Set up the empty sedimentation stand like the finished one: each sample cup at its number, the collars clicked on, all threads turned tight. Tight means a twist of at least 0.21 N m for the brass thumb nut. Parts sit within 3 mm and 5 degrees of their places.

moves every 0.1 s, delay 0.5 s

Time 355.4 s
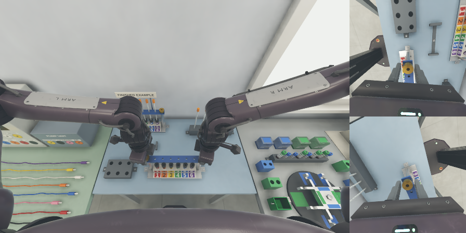C552 R532643308500600500493500400037e592532302 L471643308500600500497500600037e404547299 E500552

R500499499500475500479 L500500498500475500479
R500499498500487500500 L500499499500487500500
hold
hold
hold
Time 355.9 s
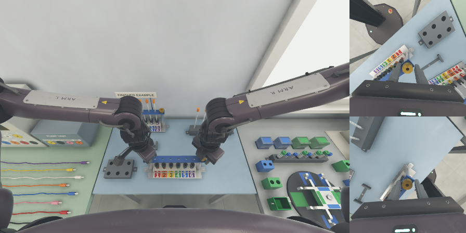C552 R531644308500600500577500437037e591531302 L471644308500600500417500556037e403548299 E500552

hold
hold
hold
R501499499500509499500 L500500499500509500500
R501499499500520499500 L500500499500519500500e504494502
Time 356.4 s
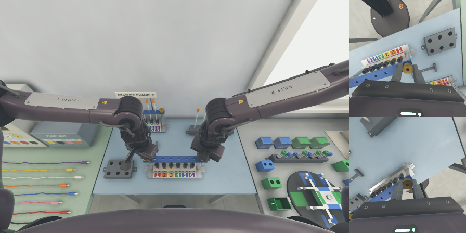C552 R531643308500600500587501451025e591530302 L471644308500600500409500541027e404549299 E500552

R501499499500534500500 L500500499500533500500
R501499499500545500500 L500500499500545500500
R502499499500550500500 L500500499500550500500
R502499498500552500500 L500500499500552500500e504491502
R502499498500553500500 L500500498500553500500
R502499498500553500500e505508499 L500500498500552500500
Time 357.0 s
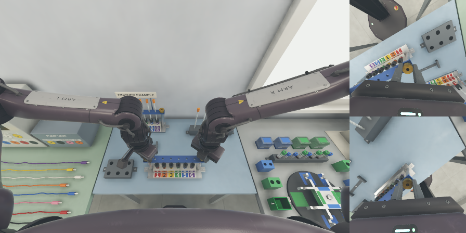C552 R531643308500600500569500427025e592532302 L471643308500600500425500566027e404546299 E500552

R502499498500553500500 L500499498500553500500
R502499497500553500500 L500499498500553500500e506490502
R502499497500553500500 L500499498500553500500
R502499497500553500500 L500499497500553500500
R501499496500553500500e503508499 L500499497500553500500e507490502
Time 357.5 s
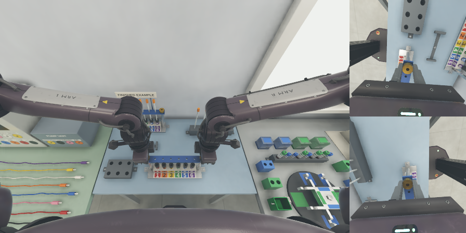C552 R531643308500600500478500402025e595537301 L471644308500600500513500599027e406542300 E500552

R501499496500553500500e503506499 L500499497500553500500
R501499496500553500500e502509499 L500499497500552500500
R501499496500553500500e502508499 L500499497500552500500
R500499496500552500500 L500499497500553500500
R500499496500552500500 L499499497500553500500e499501500
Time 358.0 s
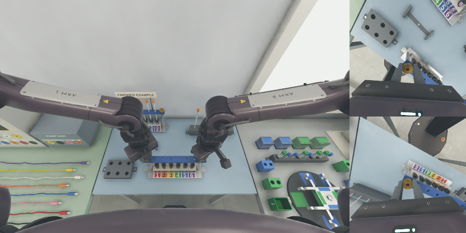C552 R531643308500600500406500466025e597543300 L471643308500600500591500542027e408537300 E500552

R500499496500553500500e500499500 L499499497500553500500
R500499496500553500500e498496501 L499499497500553500500e501498500
R499499497500553500500e500502500 L499499497500552500500e498503500
R499499497500553500500e500504500 L499499497500552500500
R499499497500553500500e498497501 L499499497500553500500e499501500
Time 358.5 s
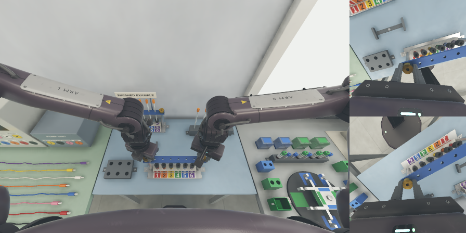C552 R531643308500600500421500561025e598547300 L471644308500600500585500447027e410533301 E500552

R499499497500552500500 L498499498500553500500
R499499498500552500500 L498499498500553500500e501498500
R499499498500552500500e498499501 L498499498500553500500e498504500
R499499498500552500500e496493502 L498499498500552500500
R499499498500549500500 L499499498500549500500
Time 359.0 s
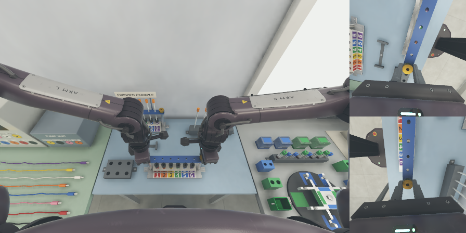C552 R531643308500600500499500600025e599546300 L471643308500600500511500401027e410532301 E500552

R499498499500538500500 L499499499500538500500
R500498499500525500512 L499499499500525500510
R500498499500513500500 L499499499500513500500
hold
hold
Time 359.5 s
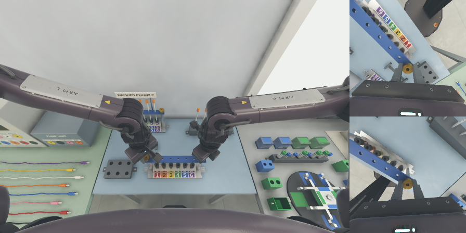C552 R531644308500600500583500556025e598546300 L471644308500600500422500437027e410533301 E500552

hold
L500499499
R500500499500499500500 L500499499500498500500
R500500499500492500500 L500499499500491500500
R500500499500482500500 L500499499500481500500
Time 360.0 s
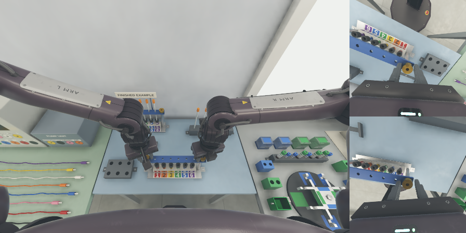C552 R532643308500600500596500526037e599548300 L471644308500600500406500466037e412531301 E500552

R499499499500467500500e497493502 L500500499500467500500
R499499499500455500500 L500500499500455500500
R500499499500450500500 L500499499500450500500
R500499499501448500500e495489502 L500499499500448500500
R500499498501447500500 L500500498500448500500
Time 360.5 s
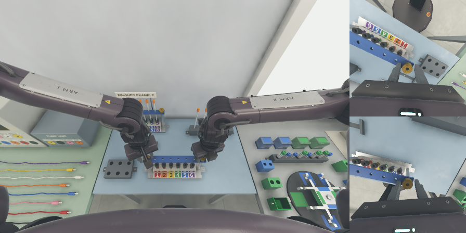C552 R532644308500600500594500535037e599548300 L471644308500600500410500456037e411531301 E500552

R500499498500447500500 L500500498500448500500
R500500499500448500500 L500499499500447500500
R500500499500448500500e494490502 L500499499500447501500
R500499499500447500500 L500500499500448501500e498508500
R500499499500447500500 L500500499500447500500
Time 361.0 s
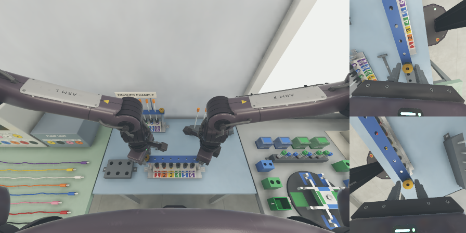C552 R532643308500600500523500597037e597542301 L471644308500600500486500401037e408537301 E500552

R500499498500447500500 L500499499500447500500
R500499498500447500500e493490502 L500499499500447500500e499506500
R500499499500448500500 L500499499500448501500
R500500500501448500500 L501500499501448501500
R500500499500447500500 L500500499501447500500
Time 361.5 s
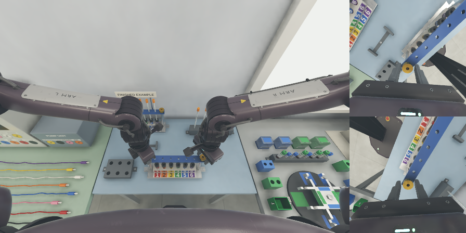C552 R531643308500600500438500578037e596538301 L471643308500600499569500428037e406541300 E500552

R500499499500447500500e499499500 L500499499500447500500e498504499
R500499499500448500500 L500499499500447500500e502496501
R501500499500448500500e501501500 L501499499500447500500
R501499499500447500500e502503500 L500499498500448500500
R500499499500448500500 L500500498500448500500e502499501
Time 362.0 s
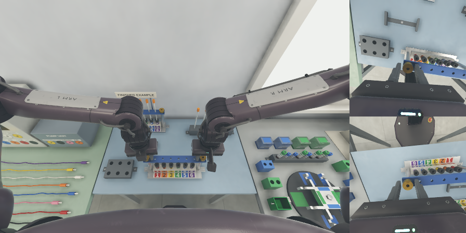C552 R531643308500600500402500480037e592532302 L471644308500600500596500529037e404548299 E500552

R500500499500448500500e501502500 L500500499500447500500e503495503
R500500499500447500500 L500499500500447500500
R500500498500447500500 L500500499500448500500
R500499499500447500500e500501500 L500499499500451500500e501500502
R500499499500448500500 L499499499500462500500e504491502
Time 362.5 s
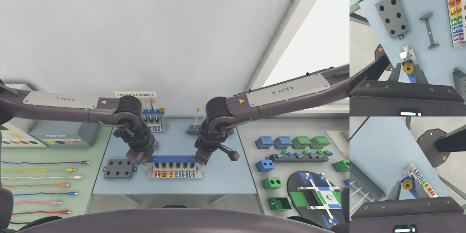C552 R532643308500600500455500411037e592532302 L471643308500600500536500593037e403547299 E500552

R500499499500451500500 L500499499500475500500
R500499499500462500500 L501500498500487500500
R500500499500475500479 L500500498500496500479
R500500499500488500500
L500499499
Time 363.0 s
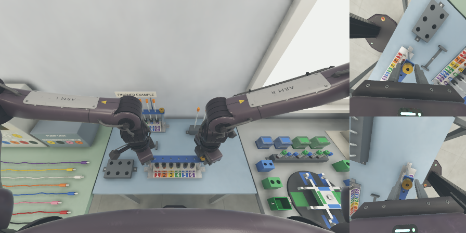C552 R532643308500600500559500419037e592532302 L471643308500600500441500580037e404546299 E500552

hold
R501499499500500500500
hold
hold
hold
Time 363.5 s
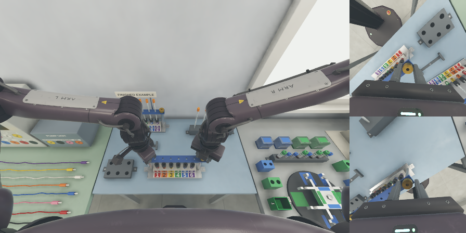C552 R531643308500600500587500450032e591530302 L471643308500600500432500573026e404546299 E500552

hold
hold
L501499499
hold
L502499499
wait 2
R501499499500509500500 L502499499500509500500
R501499499500520500500 L502499499500520500500
R501499499500533500500 L502499499500533500500e504494502
R501499498500545500500 L502499499500545500500
R501499498500550500500 L502498499500551500500
R501499498500552500500 L502498498500553500500e504490502
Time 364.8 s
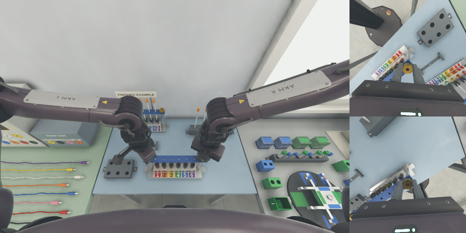C552 R532643308500600500587500450025e591530302 L472643308500600500432500573026e405546299 E500552

R501499498500553500500 L501498498500553500500
R502499498500553500500 L501498498500553500500e505489502
R502499498500552500500 L501498498500553499500
R502499497500552500500 L501498498500552499500
R501499497500553500500 L501498498500553500500e504489501
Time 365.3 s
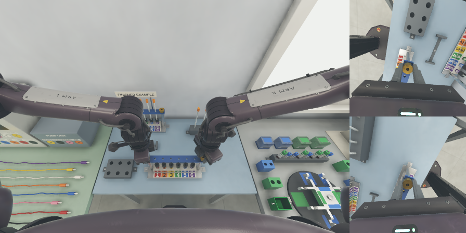C552 R531643308500600500537500407025e594534301 L472643308500600500492500600026e406543300 E500552

R501499497500553500500e501507500 L501498498500553500500
R501499497500552500500 L501498497500553500500
R501499497500552500500 L501498497500553500500
R501498497500553500500 L501498497500553500500
R501498496500553500500e502507499 L501498497500553500500e501498500
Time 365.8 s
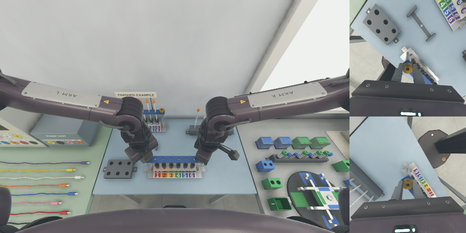C552 R532643308500600500434500425025e597541301 L472644308500600500586500552025e408537300 E500552

R500498496500553500500e500505500 L500498497500553500500
R500498496500552500500e502506499 L500498498500552500500
R500498497500552500500e498499501 L500498498500553500500e499502500
R500498497500553500500e498496501 L500498498500553500500
R500498497500553500500 L500498498500552500500e500499500
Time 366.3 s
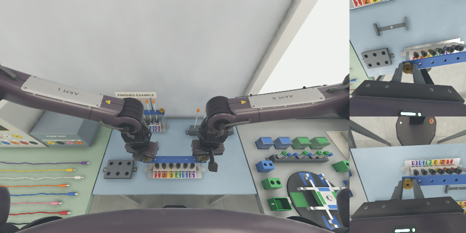C552 R532644308500600500400500506025e598545300 L472644308500600500594500465025e411533301 E500552

R499498497500552500500e500504501 L500498498500552500500e496504499
R499498497500552500500e496495502 L500498498500553500500
R499498497500553500500 L500498498500553500500e499500500
R499498498500553500500 L500498498499552500500e498503500
R499498498500552500500e497501501 L500498498499549500500
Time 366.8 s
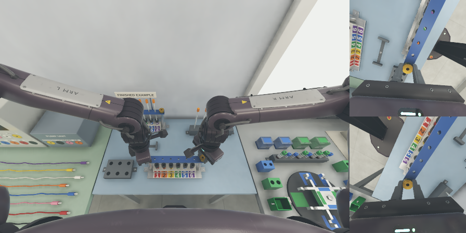C552 R532644308500600500451500587025e599546300 L472644308500600500520500402025e411532301 E500552

R499498498500552500500e496494502 L500498498500538500500
R500498498500549500500 L500498498500526500500
R500498498500538500500 L500498498500513500500
R500498498500525500512 L500498498500504500512
R500498498500513500500
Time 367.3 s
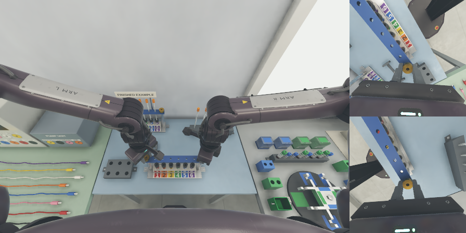C552 R532643308500600500547500588025e599547299 L471643308500600500429500430025e410533301 E500552

hold
hold
L500498499
hold
R500500500500499499500 L500500500500498500500
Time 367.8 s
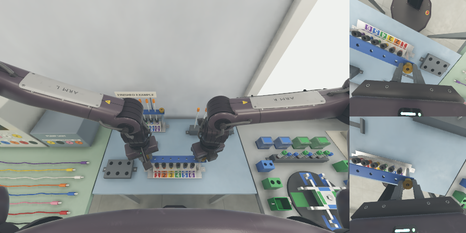C552 R532643308500600500596500530025e599548299 L471644308500600500406500465025e412531301 E500552

R500500500500491499500 L500500499500491500500
R500499499500481500500e498496501 L500500499500482500500
R500499499500467500500 L500499499500467500500
R500499499500455500500e496492502 L500499499500455500500
R499499498500450500500 L500500498500449500500
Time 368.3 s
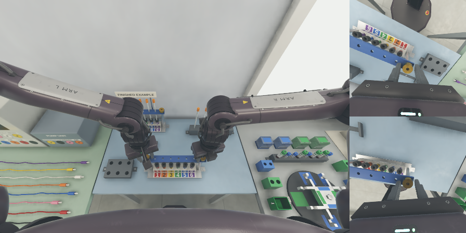C552 R531643308500600500596500526037e599548300 L472643308500600500406500465037e411531301 E500552

R499499499500448500500e496491502 L499499499500447500500
R500500499500447500500 L499499499500448500500
R500499499500447500500 L500500499500448500500
R500499498500447500500e496490501 L500500499500447500500e498508500
R500499499500447500500 L500499499500447500500
